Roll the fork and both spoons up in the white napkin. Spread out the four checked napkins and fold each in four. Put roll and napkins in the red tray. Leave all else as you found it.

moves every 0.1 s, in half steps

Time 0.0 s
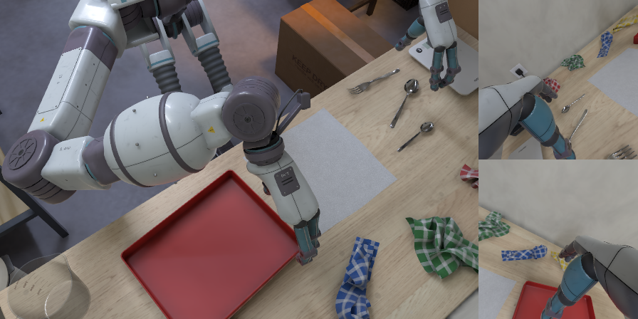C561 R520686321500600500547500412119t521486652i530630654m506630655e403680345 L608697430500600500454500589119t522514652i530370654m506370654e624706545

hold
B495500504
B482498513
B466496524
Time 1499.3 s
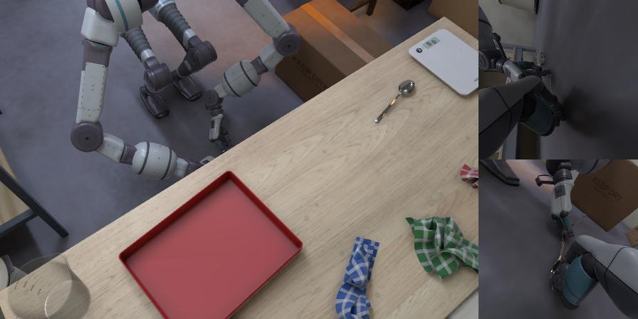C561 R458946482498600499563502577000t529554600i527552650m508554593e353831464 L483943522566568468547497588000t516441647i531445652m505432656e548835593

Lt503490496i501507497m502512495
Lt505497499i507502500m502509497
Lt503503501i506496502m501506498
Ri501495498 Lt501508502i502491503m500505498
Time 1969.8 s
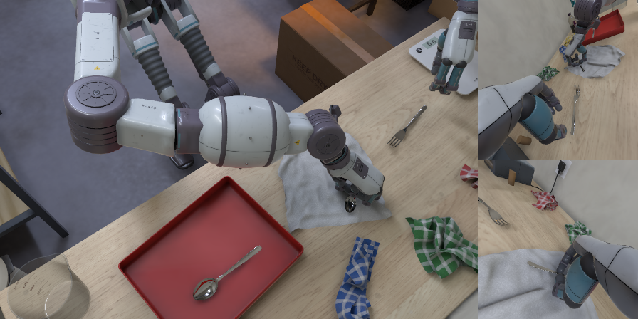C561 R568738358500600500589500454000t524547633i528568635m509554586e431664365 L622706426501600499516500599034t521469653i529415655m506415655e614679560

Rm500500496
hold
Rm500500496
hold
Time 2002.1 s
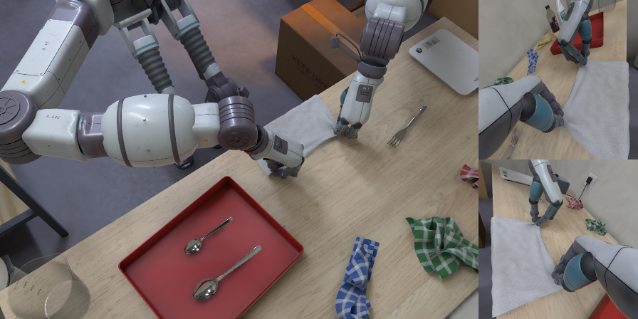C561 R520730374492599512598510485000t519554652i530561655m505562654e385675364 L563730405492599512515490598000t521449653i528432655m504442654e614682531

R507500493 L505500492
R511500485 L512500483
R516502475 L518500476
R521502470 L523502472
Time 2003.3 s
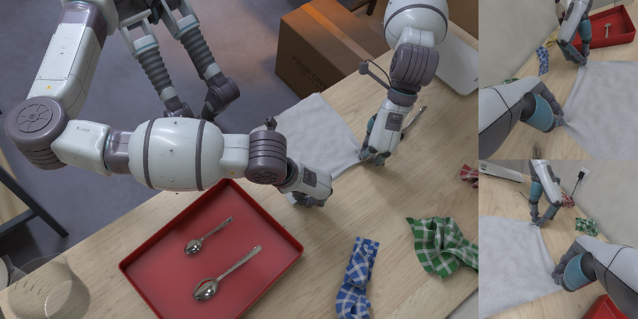C561 R535731353491599512598511485000t519554652i530561655m505562654e401676362 L578731384491599512515489598000t521449653i528432655m504442654e611683515

R535498453498500498500e540500498 L534498455
R532504457e536506499 L532504457
R530500459 L530500459
R527502464 L528500462
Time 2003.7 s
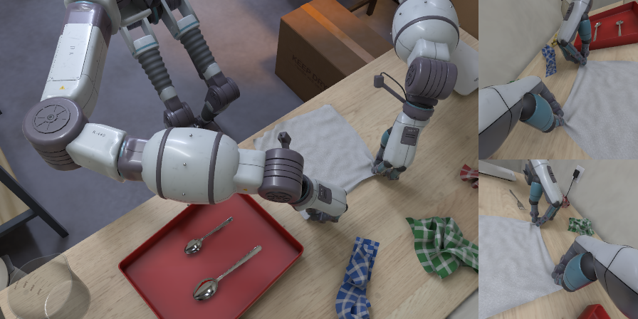C561 R542731344492599512598510485000t519554652i530561655m505562654e410676362 L585731375491599512515490598000t521449653i528432655m504442654e609683506

R523502468 L525502468
R523500470 L521502470
R518500476 L518502478
R514500483 L512500483
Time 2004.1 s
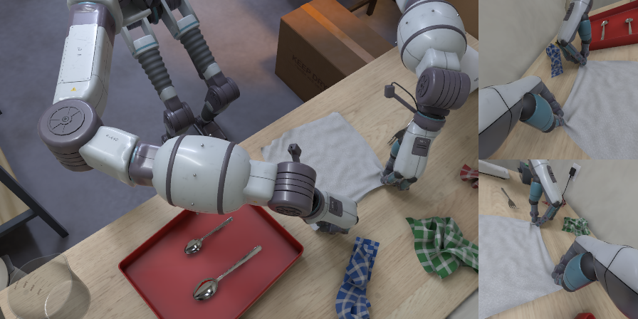C561 R547731337492599512598510485000t519554652i530561655m505562654e416678362 L589731368491599512515490598000t521449653i528432655m504442654e607684500

L507500491
hold
hold
R500500500
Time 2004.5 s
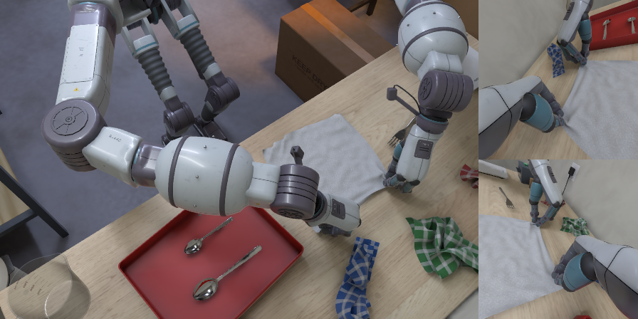C561 R547731336492599511598510485000t519554652i530561655m505562654e417678362 L590731367492599511515490598000t521449653i528432655m504442654e606684499

hold
hold
Rt506525488i499481491m502492495 Lt504470486i501522490m503506496
Rt504507496i499497497m501504499 Lt502489494i501507496m502495499
Rt503485501i500514500m500518502 Lt500511499i498490499m500480502
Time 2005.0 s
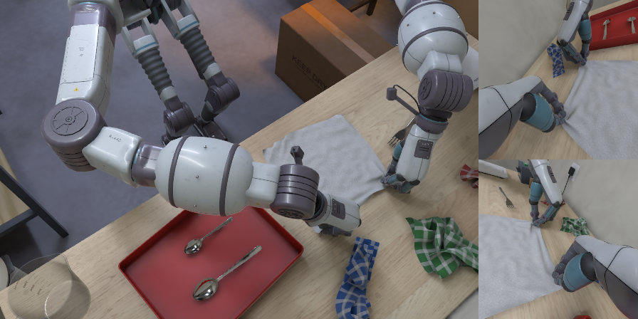C561 R547731336492599511598510485000t519555651i529564655m506563654e417678362 L590731367492599511515490598000t523445651i534438653m506439654e606684499

Rt502478502i501519500m500515501 Lt499521502i496478503m500477502
Rt504476503m501517500 Lt499525503i499485501m501480501
Rt501488501m501508499 Lt499513501i500492500m501492499
Rt500497500i500503500m500504500 Lt500504500
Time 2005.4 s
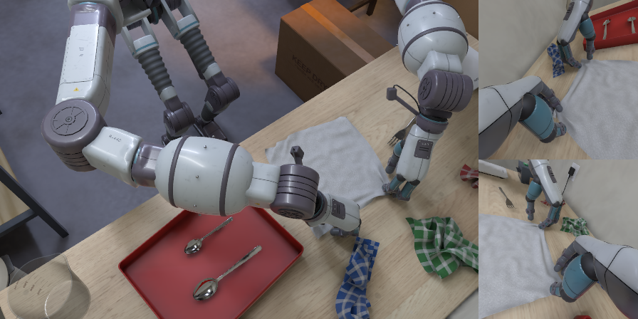C561 R547731336492599511598510485030t522532654i530582655m506583654e417678362 L590731367492599511515490598031t521468653i530418655m506416655e606684499

Lm500501500
hold
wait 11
R500492500 L500490500
R500480498 L502478500
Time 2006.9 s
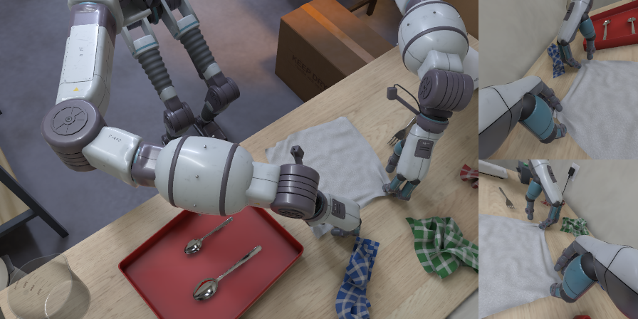C561 R547730336492599511598510485030t521532653i530583655m506583655e417678362 L590730367492599511515490598030t522468653i530417655m506417655e606684499

R500470498e502480500 L502468498
R500466498 L502466498
R500466498 L502468500
R498470498 L504470502e502480504
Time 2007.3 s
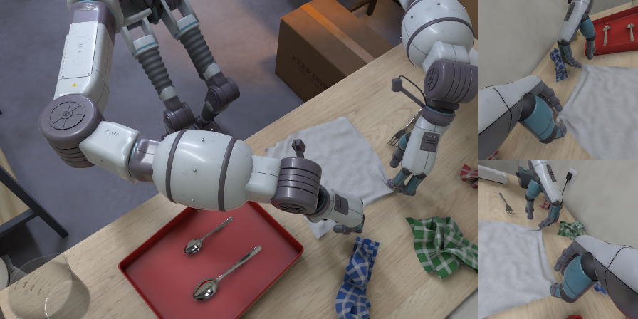C561 R547723336492599511598509485030t521532653i530583655m506583655e417674362 L591723367492599511515490598030t522468653i530417655m506417655e606681499

R488474495500504500500 L505476507500496498500
R474476494498508500500 L511480515498490498500
R453474492494514497500e444480499 L517480530496480496500
R435476488492520497500e424476501 L524482542495472493500
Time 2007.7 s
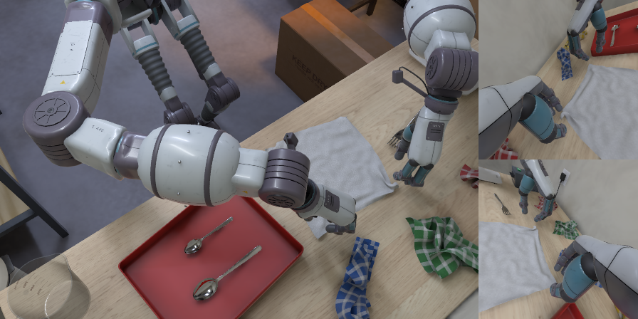C561 R541718334494599509597508477030t521532653i530583655m506583655e411672362 L594719371493599509504491600030t522468653i530417655m506417655e608677504

R421478487492526497500e405478505 L525482551493468493500
R415480484492530495500e401482509 L529484553493464493500
R413484484490530495500 L531488555495464493500
R419486484490528497500 L529490551495466491500
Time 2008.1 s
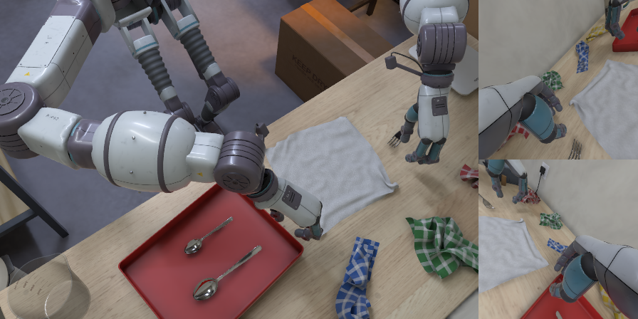C561 R525715331498600504591503459030t521532653i530583655m506583655e391668364 L600716381496600503481496598030t522468653i530417655m506417655e612674518

R431490487494524497500 L524494544497470494500
R449492489496518498500 L519496532496476496500
R471496493498510500500 L510498517498486496500
L504500504500496498500
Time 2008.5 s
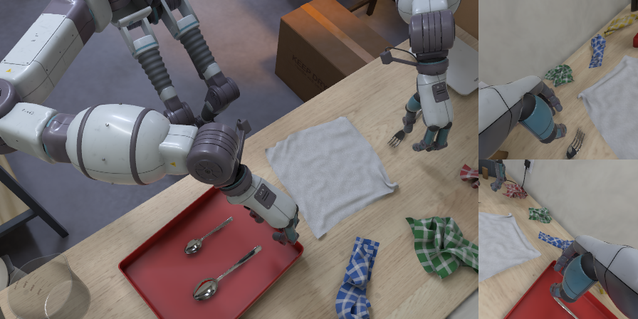C561 R514713329501600500585500447030t521532653i530583655m506583655e379668366 L604715388500600500464500593030t522468653i530417655m506417655e613674526

hold
R502502500 L502502500
hold
hold
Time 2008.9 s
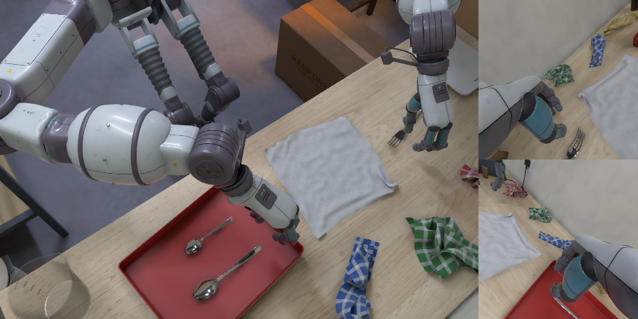C561 R514713329500600500585500447030t521532653i530583655m506583655e380668366 L604715388500600500464500593030t522468653i530417655m506417655e613673526

Lt500501501i500498501m500501499
Lt499511502i498486503m500510493
Lt499527502i495471502m501523473
Lt500537500i494466499m502524456
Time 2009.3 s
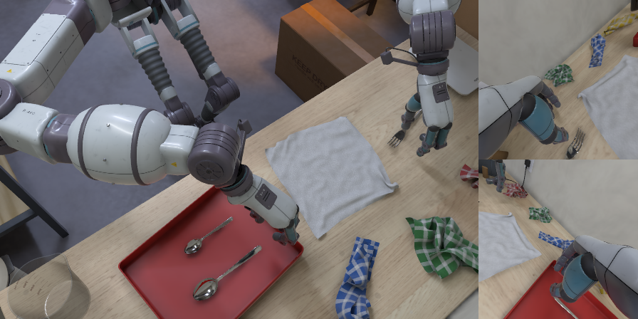C561 R514713329500600501585500447030t521532653i530583655m506583655e380668366 L604715388500600500464500593051t521486656i527394658m507436635e613673526

Lt501534497i494470495m502514454
Lm501506468
Lm501501486
Lt500503499i499497499m500501494
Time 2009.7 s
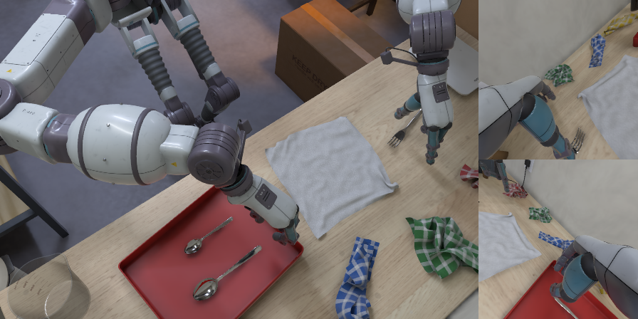C561 R514713329500600500585500447030t521532653i530583655m506583655e380668366 L604715388500600500464500593084t522513652i522371653m509445595e613673526

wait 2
Rt500498501i500503501m500499499
Rt500488502i499516502m501487490
Rt500472502i496531502m502474470
Rt500462499i494535499m502475453
